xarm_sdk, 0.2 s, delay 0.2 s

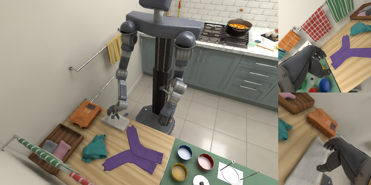R 485 -167 872, 0 0 -100, 9 -100 0, 75, tips 15 1 125, 21 92 126, 4 92 125, -13 92 122, -28 93 108. L 429 253 1083, 18 -2 -98, -98 8 -18, 47, tips 15 -16 125, 21 -78 125, 4 -78 125, -13 -78 122, -28 -80 109. Base. Camera 892 408 1899, -54 -38 -75, -52 85 -6
right.set_servo_cartesian([484.6, -167.0, 871.6, -180.0, 0.1, 5.4])
right.set_gripper_position(666)
right.move_thumb(15.0, 1.4, 124.6)
right.move_index(20.8, 91.7, 125.7)
right.move_middle(3.7, 91.5, 125.4)
right.move_ring(-12.5, 92.0, 121.6)
right.move_little(-27.8, 93.4, 107.5)
left.set_servo_cartesian([429.3, 253.0, 1082.6, -169.6, -0.4, -94.7])
left.set_gripper_position(418)
left.move_thumb(14.8, -15.5, 124.7)
left.move_index(21.1, -77.7, 125.5)
left.move_middle(4.3, -77.8, 125.4)
left.move_ring(-12.7, -78.3, 121.8)
left.move_little(-27.7, -80.3, 109.0)
base.move(0.0, 0.0, 0.0)

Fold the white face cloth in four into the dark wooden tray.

right.set_servo_cartesian([484.0, -166.5, 856.2, -180.0, 0.1, 5.4])
right.move_thumb(15.1, 1.9, 124.5)
right.move_index(20.8, 91.9, 125.7)
right.move_middle(3.8, 91.7, 125.4)
right.move_ring(-12.5, 92.2, 121.6)
right.move_little(-27.7, 93.6, 107.5)
left.set_servo_cartesian([429.1, 253.0, 1082.7, -169.6, -0.4, -94.7])
left.set_gripper_position(417)
left.move_thumb(14.8, -14.8, 124.5)
left.move_index(21.1, -78.0, 125.3)
left.move_middle(4.3, -77.9, 125.3)
left.move_ring(-12.3, -77.6, 121.2)
left.move_little(-28.3, -79.7, 109.5)
